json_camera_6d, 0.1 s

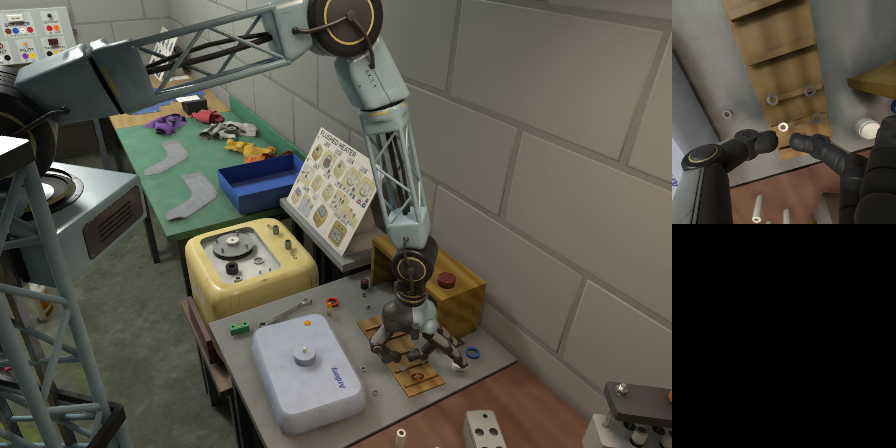R 153 305 1109, -1 86 51, 100 -3 8, 13, tips 0 -19 158, 30 123 158, 0 17 160, -30 124 157. Camera 878, 0 -85 -52
{"arm": {"position": [0.153, 0.305, 1.109], "rotation": [-0.083, -0.510, 0.856, 0.997, -0.034, 0.076], "gripper": 0.013, "thumb": [0.000, -0.019, 0.158], "index": [0.030, 0.123, 0.158], "middle": [0.000, 0.017, 0.160], "ring": [-0.030, 0.124, 0.157]}}

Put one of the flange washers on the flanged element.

{"arm": {"position": [0.153, 0.308, 1.112], "rotation": [-0.082, -0.511, 0.855, 0.997, -0.037, 0.074], "gripper": 0.013, "thumb": [0.000, -0.019, 0.158], "index": [0.030, 0.125, 0.157], "middle": [0.000, 0.017, 0.161], "ring": [-0.030, 0.125, 0.158]}}
